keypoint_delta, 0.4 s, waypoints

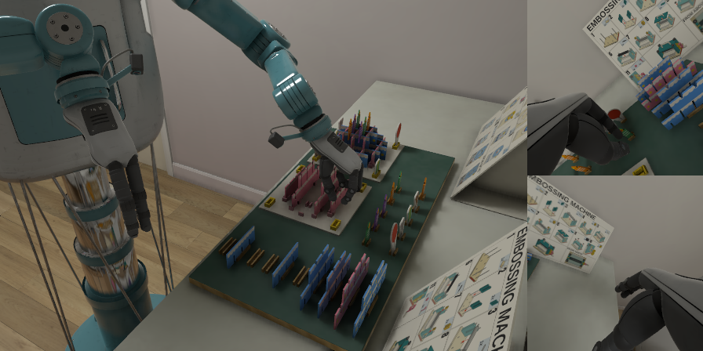R -194 381 504, 0 100 0, 48 0 -88, 96, tips 15 -12 123, 21 106 124, 4 106 125. L 138 575 758, 1 100 0, -89 1 46, 1, tips 15 -35 125, 16 -59 125, 6 -44 74. Base. Camera 710, -1 56 83, 100 3 0

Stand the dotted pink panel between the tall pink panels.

R500500500500500500500500500 L507514373503500498494500501t500500500i500500500m500500500 B500500500
